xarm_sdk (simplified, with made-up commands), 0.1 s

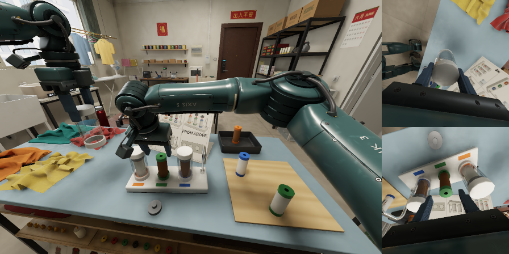R 464 69 164, 34 -7 -94, 20 98 0, 63. L 494 269 298, 0 0 -100, 100 -4 0, 55. Base. Head -5 28. Camera 120 -8 432, 88 -8 -46, -9 -100 0
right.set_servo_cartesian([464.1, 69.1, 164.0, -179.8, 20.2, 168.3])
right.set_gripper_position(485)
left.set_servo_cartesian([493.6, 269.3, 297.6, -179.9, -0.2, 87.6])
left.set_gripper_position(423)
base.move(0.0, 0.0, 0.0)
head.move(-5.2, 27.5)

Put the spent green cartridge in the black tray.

right.set_servo_cartesian([466.0, 68.9, 159.0, -179.8, 20.2, 168.3])
left.set_servo_cartesian([493.6, 269.2, 298.2, -179.9, -0.2, 87.6])
left.set_gripper_position(347)
